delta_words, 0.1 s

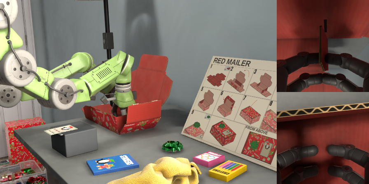R -73 405 1416, -3 98 18, -45 -17 88, 12, tips 18 -14 130, 18 15 130, -18 15 130, -18 -15 131. L -80 346 1575, 60 74 30, -45 0 89, 0, tips 19 9 129, 18 -6 131, -18 -6 130, -18 6 130. Base. Camera 1169, -1 19 98, 100 5 0

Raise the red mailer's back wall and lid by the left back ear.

R down 12 near 2 tipaway 0 open 15t499486509i500500500m500500500r500499501 L left 3 down 16 near 4 tipright 1t500488492i500520485m500520486r500480486 B500500500
